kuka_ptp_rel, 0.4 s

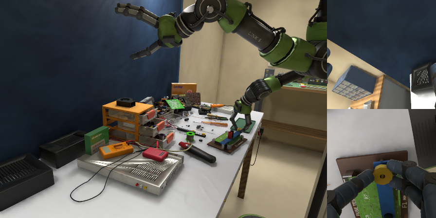R joints -29 -24 88 -42 -41 -110, 302 -152 59, -1 1 -100, -97 25 1, 15, tips 0 -17 144, 12 15 146, -12 15 146. L joints 35 -6 124 32 -75 7, 561 444 495, 93 35 -9, 12 -54 -83, 126, tips 0 75 145, 12 -74 147, -12 -74 147. Torso joints 833. Base. Camera 170 945 475, 45 -84 -30, -87 -49 3

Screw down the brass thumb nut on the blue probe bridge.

R: PTP_REL {A1 -2.25, A2 7.63, A3 -5.58, A4 6.29, A5 -32.44, A6 35.18}
R: GRIP(0.2)
R: SET_thumb({thumb_x 0.0, thumb_y 3.5, thumb_z -2.0})
R: SET_index({index_x 0.0, index_y -2.9, index_z -1.4})
R: SET_middle({middle_x 0.0, middle_y -2.5, middle_z -1.2})
